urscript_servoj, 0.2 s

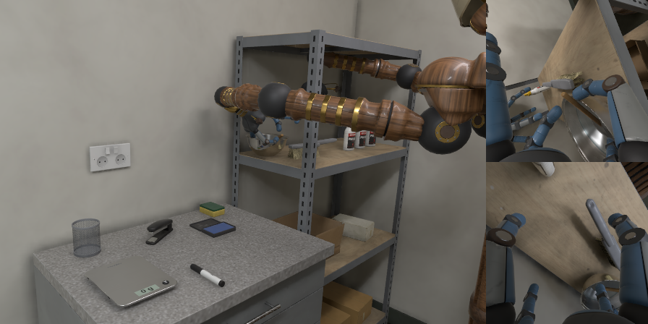R joints 32 109 -88 68 107 -99 -52, 815 -212 1251, 0 0 -100, 0 100 0, 195, tips 0 -110 179, 109 0 179, 0 109 179, -109 0 179. L joints 29 97 -98 55 -23 91 126, 773 67 1200, -40 -74 -54, -36 67 -65, 35, tips 0 27 163, 145 0 159, 0 -27 163, -143 0 160. Torso joints 337. Camera -247 1281 1417, 70 -69 -21, -70 -72 3
servoj([0.5547, 1.9064, -1.5381, 1.1824, 1.8685, -1.7224, -0.9147]) # right
rq_move(0) # right
set_thumb([0.000, -0.110, 0.179]) # right
set_index([0.109, 0.000, 0.179]) # right
set_middle([0.000, 0.109, 0.179]) # right
set_ring([-0.109, 0.000, 0.179]) # right
servoj([0.5016, 1.6987, -1.7048, 0.9645, -0.3935, 1.5894, 2.2005]) # left
rq_move(210) # left
set_thumb([0.000, 0.027, 0.163]) # left
set_index([0.145, 0.000, 0.159]) # left
set_middle([0.000, -0.027, 0.163]) # left
set_ring([-0.143, 0.000, 0.160]) # left
set_torso([0.337])

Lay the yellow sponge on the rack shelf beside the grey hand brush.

servoj([0.5015, 1.6999, -1.7041, 0.9654, -0.3928, 1.5893, 2.2021]) # left
rq_move(209) # left
set_index([0.146, 0.000, 0.158]) # left
set_middle([0.000, -0.028, 0.163]) # left
set_ring([-0.146, 0.000, 0.157]) # left
